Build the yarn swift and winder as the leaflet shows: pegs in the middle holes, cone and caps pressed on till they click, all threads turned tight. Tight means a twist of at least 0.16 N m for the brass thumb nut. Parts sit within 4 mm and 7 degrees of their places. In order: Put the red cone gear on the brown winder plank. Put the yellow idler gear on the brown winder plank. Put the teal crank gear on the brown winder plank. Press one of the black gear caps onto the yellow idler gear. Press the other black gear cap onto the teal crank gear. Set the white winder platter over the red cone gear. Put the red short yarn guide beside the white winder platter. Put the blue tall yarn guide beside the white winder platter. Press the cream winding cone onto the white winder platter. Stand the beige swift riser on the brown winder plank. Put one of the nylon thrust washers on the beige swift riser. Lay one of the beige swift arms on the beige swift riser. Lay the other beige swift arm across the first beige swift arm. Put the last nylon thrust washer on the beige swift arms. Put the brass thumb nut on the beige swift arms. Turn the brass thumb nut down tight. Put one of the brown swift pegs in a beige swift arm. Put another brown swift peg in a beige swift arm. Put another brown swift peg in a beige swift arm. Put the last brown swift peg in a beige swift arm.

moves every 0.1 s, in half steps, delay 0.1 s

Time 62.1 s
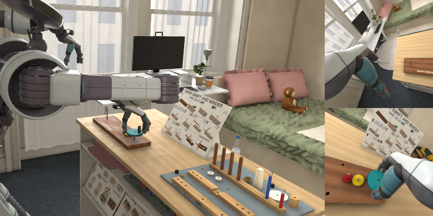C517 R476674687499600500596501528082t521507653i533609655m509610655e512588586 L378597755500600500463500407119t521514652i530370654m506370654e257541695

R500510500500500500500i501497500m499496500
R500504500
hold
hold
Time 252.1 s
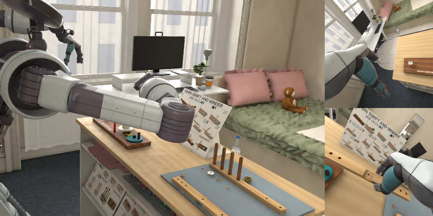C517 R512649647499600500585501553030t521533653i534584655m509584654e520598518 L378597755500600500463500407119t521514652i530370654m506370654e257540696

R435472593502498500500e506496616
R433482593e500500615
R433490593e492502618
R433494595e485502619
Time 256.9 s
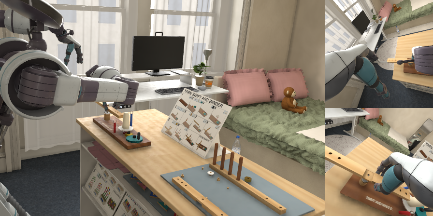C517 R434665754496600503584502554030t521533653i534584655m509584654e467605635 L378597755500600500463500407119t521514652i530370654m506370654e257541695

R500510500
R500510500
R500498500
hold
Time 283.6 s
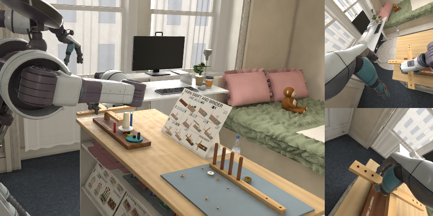C517 R410669751506600505445499583030t521532653i534583655m509583654e476605628 L378597755500600500463500407119t521514652i530370654m506370654e257540695

R500472500
R500474500
R500480500
R500488500
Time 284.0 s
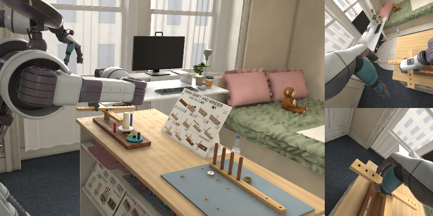C517 R410664751506600505445499583030t521532653i534583655m510583654e477603628 L378597755500600500463500407119t521514652i530370654m506370654e257540695

R500494502
hold
R500498500
hold
hold
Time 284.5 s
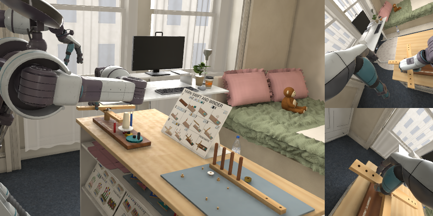C517 R410663751506600505445499583030t520532653i534582655m510583654e477602628 L378597755500600500463500407119t521514652i530370654m506370654e257540695

hold
R500496500
R500492500
R498490498505502497500
R497492495509502493500t503526493m498486495
R497498493510502489500e511484494
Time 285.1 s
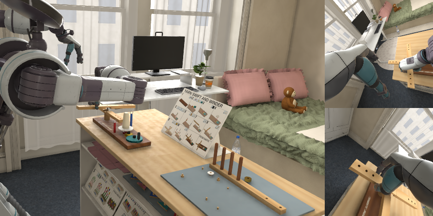C517 R410662751507600506445499584030t520533653i534582655m510583654e477602628 L378598755500600500463500407119t521514652i530370654m506370654e257540695

R499502496510502489500
R498504498
hold
hold
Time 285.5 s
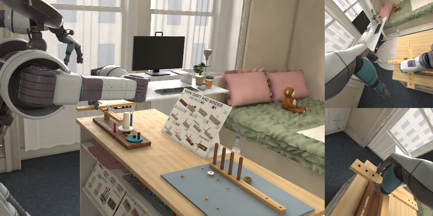C517 R410662750513599512446497584030t520532653i534583655m508583655e479600627 L378597755500600500463500407119t521514652i530370654m506370654e257540695

hold
hold
hold
R500498500500498498500
R500500500502496498500
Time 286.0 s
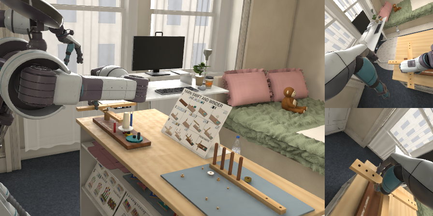C517 R410662750512599512446497584030t520532653i534583655m508583655e479600627 L378597755500600500463500407119t521514652i530370654m506370654e257540695

R500504500502496498500
R500508500
R500510500
R500510500t504526492e496522497
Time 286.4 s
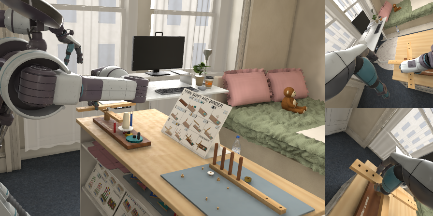C517 R410663751513598513444497583030t520532653i534583655m508583655e479601627 L378597755500600500463500407119t521514652i530370654m506370654e257540695

R500508500e496530497
R498508500e496528497
R500508498e496518497
R500506498e498508498
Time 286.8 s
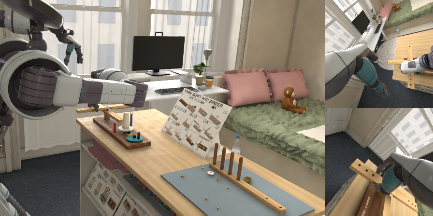C517 R410665751513598512444497583030t521532653i534583655m508583655e478606626 L378598755500600500463500407119t521514652i530370654m506370654e257541695

R500506500
hold
R500500500
hold
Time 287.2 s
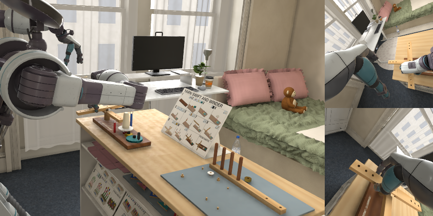C517 R410666751513598513444497583030t521532653i534583655m508583654e478607626 L378597755500600500463500407119t521514652i530370654m506370654e257540695

hold
R500496500
R500494500
R500490500
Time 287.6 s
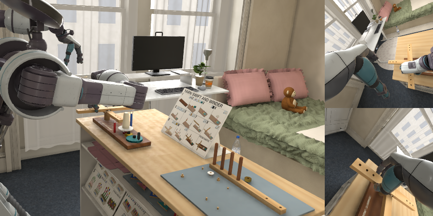C517 R410666751513598513444497583030t521532653i534583655m508583655e478607626 L378597755500600500463500407119t521514652i530370654m506370654e257540695

R500486500
R500482500
R500482498
R500488498
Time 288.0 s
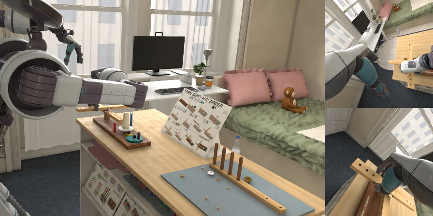C517 R410663751513598513444497583030t521532653i534583655m508583655e478606626 L378597755500600500463500407119t521514652i530370654m506370654e257540695

R500494500
hold
R500498500
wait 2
R500498500
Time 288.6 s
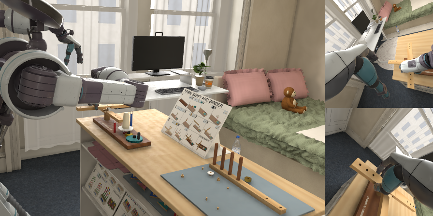C517 R410662750513598513444497583030t522532653i534583655m508583655e478605626 L378597755500600500463500407119t521514652i530370654m506370654e257540695

R500496500
R500494500500498498500
R500498500503496494500
R500504500505496493500t502526492m500487494
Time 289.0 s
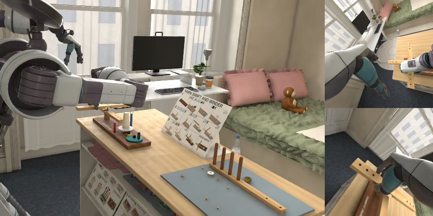C517 R410662751513598513443497582030t522532653i534583655m508583655e478605626 L378597755500600500463500407119t521514652i530370654m506370654e257540695

R500508500
R500510500
R500510500
R500510500
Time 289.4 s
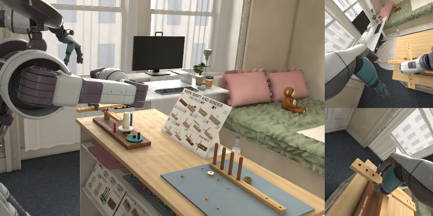C517 R410664751516598515442497581030t521532653i534583655m509583654e478605626 L378597755500600500463500407119t521514652i530370654m506370654e257540695

R500508500
R500508500
R500508500
R500506500
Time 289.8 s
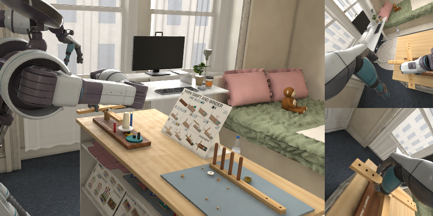C517 R410665751516598515442497581030t521532653i534583655m509583654e478607626 L378597755500600500463500407119t521514652i530370654m506370654e257540695

hold
hold
hold
hold
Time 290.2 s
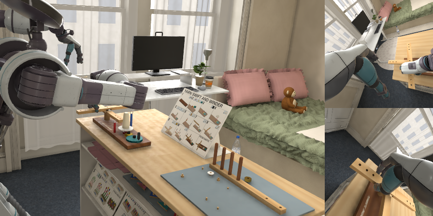C517 R410666751515598515442497581030t522532653i534583655m509583654e478607626 L378597755500600500463500407119t521514652i530370654m506370654e257540695

R500496500
R500490500
R500486500
R500482500e504484501
R500482498e504484501
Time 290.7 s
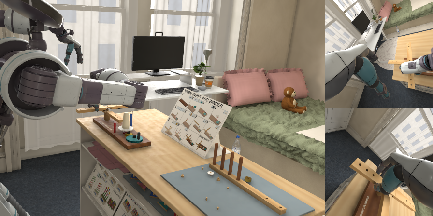C517 R410665751515598515442497582030t521532653i534583655m509583654e478606626 L378597755500600500463500407119t521514652i530370654m506370654e257540695

R500486498e502490500
R500494500e502496500
hold
hold
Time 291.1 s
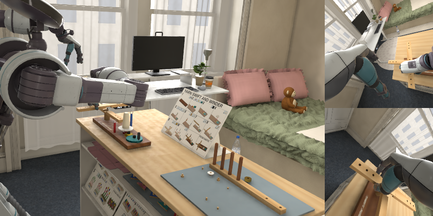C517 R410663751515598515442497582030t521532653i534583655m509583654e479604626 L378598755500600500463500407119t521514652i530370654m506370654e257540695

hold
hold
hold
R500496500
R500494500
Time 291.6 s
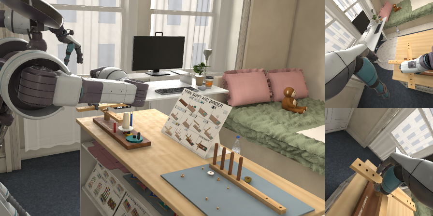C517 R410662751515598515442497582030t521532653i534583655m509583654e479604626 L378597755500600500463500407119t521514652i530370654m506370654e257541695

hold
R500498502500502500500
R500502502
R500508502
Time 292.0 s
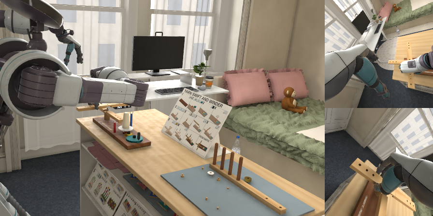C517 R410662751515598514443497582030t521532653i534583655m509583654e479604626 L378597755500600500463500407119t521514652i530370654m506370654e257541695

R500512500
R500512500
R500508500
R500506500
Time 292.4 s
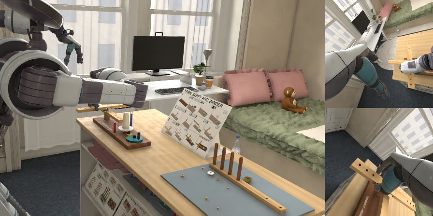C517 R410664751515598514443497582030t521532653i534583655m509583654e478605626 L378597755500600500463500407119t521514652i530370654m506370654e257541695

R500506500
R500508500
R500508500
hold
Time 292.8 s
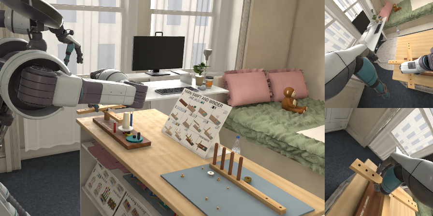C517 R410666751515598515443497582030t521532653i534583655m509583654e478606626 L378597755500600500463500407119t521514652i530370654m506370654e257541695

hold
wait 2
R500498500
R500492500
R500486500
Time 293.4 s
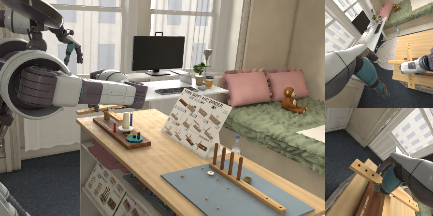C517 R410666751516598515443497582030t521532653i534583655m509583654e478607626 L378597755500600500463500407119t521514652i530370654m506370654e257541695

R500484500t501526492
R500482500
R500486500
R500492500
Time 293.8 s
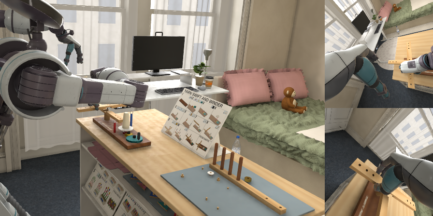C517 R410663751515598515443497582030t521532653i534583655m509583654e478605626 L378597755500600500463500407119t521514652i530370654m506370654e257541695

hold
hold
hold
hold
R498498498500502500500
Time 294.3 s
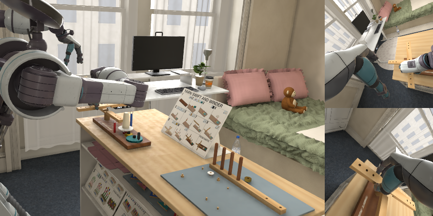C517 R410662751515598514443497582030t521532653i534583655m509583654e478605626 L378597755500600500463500407119t521514652i530370654m506370654e257541695

R499500496
R498506498
R498510498
R498510500
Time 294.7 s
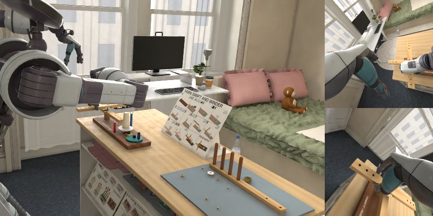C517 R410663751515598514444497583030t521532653i534583655m509583654e478605626 L378597755500600500463500407119t521514652i530370654m506370654e257541695

R500510500e500498500
R500508500
R500506500
R500508500
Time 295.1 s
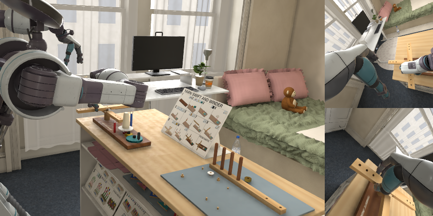C517 R410665751515598514444497583030t521532653i534583655m509583654e478606626 L378597755500600500463500407119t521514652i530370654m506370654e257540695

R500508500
hold
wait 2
R500500500
R500504500
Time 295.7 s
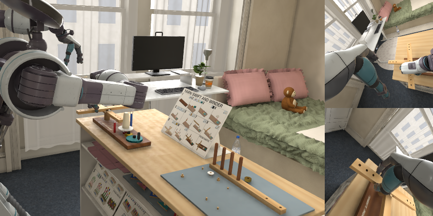C517 R410667751515598514444497583030t521532653i534583655m509583654e478607626 L378597755500600500463500407119t521514652i530370654m506370654e257541695

R500508500
R500510500
R500510500
R500510500
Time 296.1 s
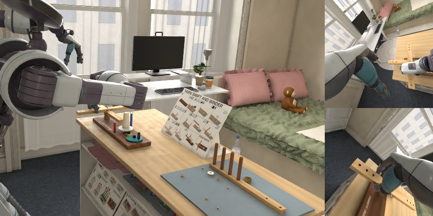C517 R410668751515598514444497583030t521532653i534583655m509583654e478608626 L378597755500600500463500407119t521514652i530370654m506370654e257541695

R500508500
R500508500
R500510500
R500512500
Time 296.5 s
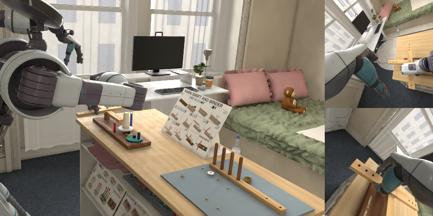C517 R410670751515598514444497583030t521532653i534583655m509583654e477609626 L378597755500600500463500407119t521514652i530370654m506370654e257540695

R500498500
hold
hold
hold
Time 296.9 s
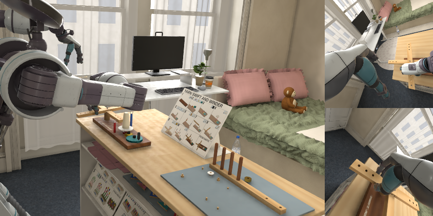C517 R410670751515598514444497583030t521532653i534583655m509583654e477609626 L378597755500600500463500407119t521514652i530370654m506370654e257540695

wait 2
R500498500
R500496500
R500490500
R500482500
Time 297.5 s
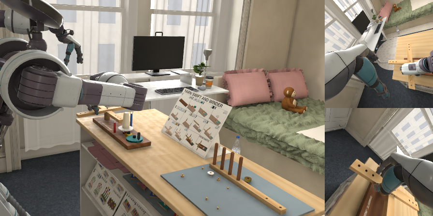C517 R410670751515598514444497583030t521532653i534583655m509583654e477609626 L378597755500600500463500407119t521514652i530370654m506370654e257541695

R500476500
R500472500
R500474500
R500478500
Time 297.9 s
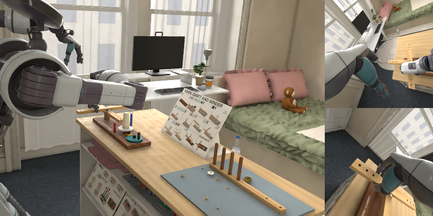C517 R410666751515598514444497583030t521533653i534583655m509583654e478607626 L378597755500600500463500407119t521514652i530370654m506370654e257541695

R500488500
R500494500
hold
Rt503526492m499487496
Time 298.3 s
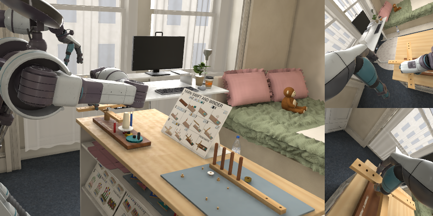C517 R410663751515598514444497583030t521533653i534583655m509583654e478606626 L378597755500600500463500407119t521514652i530370654m506370654e257541695

hold
hold
R500502498500502498500
R500504498
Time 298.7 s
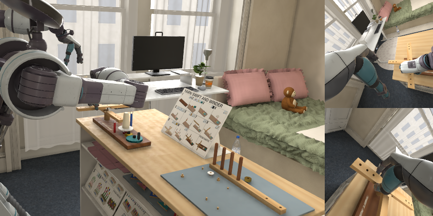C517 R410663751515598514444497583030t521533653i534583655m509583655e478606626 L378597755500600500463500407119t521514652i530370654m506370654e257540695

R500506500
R500506500
R500504500
hold
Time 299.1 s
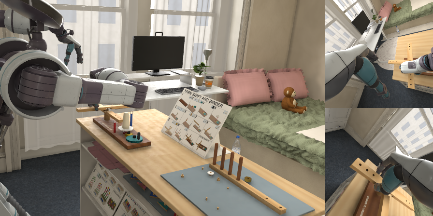C517 R410664750516598514444497583030t521533653i534583655m509583655e478606626 L378597755500600500463500407119t521514652i530370654m506370654e257540695

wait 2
R498500500
R498502502
hold
R500502502
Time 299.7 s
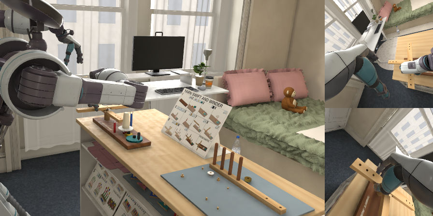C517 R410665751516598514444497583030t521533653i534583655m509583655e478606626 L378597755500600500463500407119t521514652i530370654m506370654e257540695

R500504500
R500506500
hold
hold
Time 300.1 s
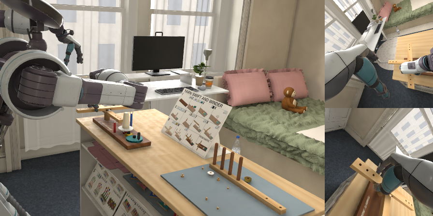C517 R410666751516598514444497583030t521533653i534583655m509583655e477607626 L378597755500600500463500407119t521514652i530370654m506370654e257541695

hold
R500502500
R500506498
R500510498
R500510500
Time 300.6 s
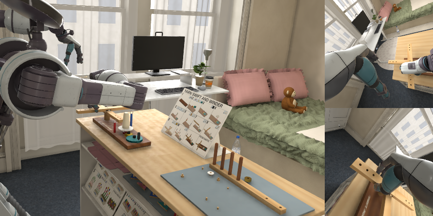C517 R410667751516598514444497583030t521533653i534583655m509583655e477608626 L378597755500600500463500407119t521514652i530370654m506370654e257540695

R500508500
R500508500e500498500
R500506500e500498500
R500504500
